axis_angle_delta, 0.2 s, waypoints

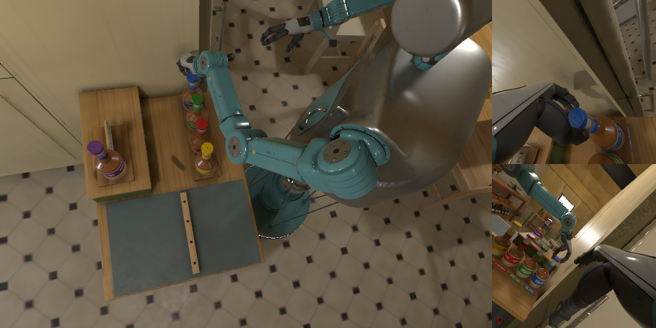R 354 -201 332, 33 34 -88, 62 63 48, 96, tips 15 -12 123, 21 106 124, 4 106 125. L 548 30 232, -2 -1 -100, -99 11 2, 46, tips 15 -16 124, 24 -77 125, 7 -78 125. Base. Camera 165 535 1194, 4 -33 -94, -83 -54 15

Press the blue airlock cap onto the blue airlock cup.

right position: 0.0 0.0 -0.1; thumb: 0.0 0.0 0.0; index: 0.0 0.0 0.0; middle: 0.0 0.0 0.0
left position: -1.4 0.3 4.0; gripper: 7.7; thumb: 0.0 1.7 0.0; index: 0.0 -1.7 0.0; middle: 0.0 -1.6 0.0
base: 0.0 0.0 0.0
